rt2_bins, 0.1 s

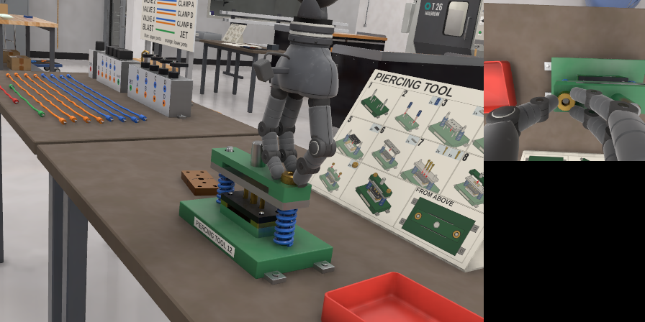R 814 -351 148, 0 1 -100, -12 99 1, 17, tips 0 -21 175, 15 18 177, -15 19 178. Base. Camera 427 -1002 360, 41 87 -27, 91 -40 10

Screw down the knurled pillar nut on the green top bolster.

0 128 128 129 128 128 92 252 128 128 128 128 128 128 128 128 128 128 128 128
